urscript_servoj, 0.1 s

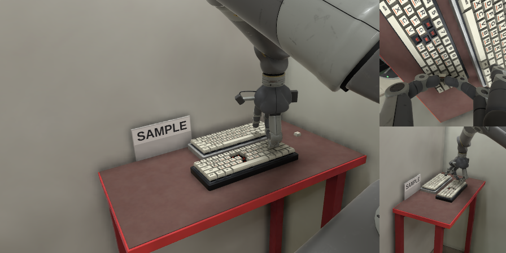R joints -9 57 -61 102 43 66 -52, 526 -324 61, 4 -4 -100, 73 -68 6, 9, tips 0 -19 158, 30 111 167, 0 14 160, -30 111 168. Torso joints 740. Camera 44 319 443, 75 -55 -38, -61 -79 -8
servoj([-0.1517, 0.9921, -1.0616, 1.7829, 0.7431, 1.1506, -0.9063])
rq_move(240)
set_thumb([0.000, -0.019, 0.158])
set_index([0.030, 0.111, 0.167])
set_middle([0.000, 0.014, 0.160])
set_ring([-0.030, 0.111, 0.168])
set_torso([0.740])

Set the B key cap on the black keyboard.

servoj([-0.1321, 0.9220, -0.9821, 1.8061, 0.7007, 1.0798, -1.1467])
rq_move(255)
set_thumb([0.000, -0.016, 0.157])
set_middle([0.000, 0.010, 0.158])
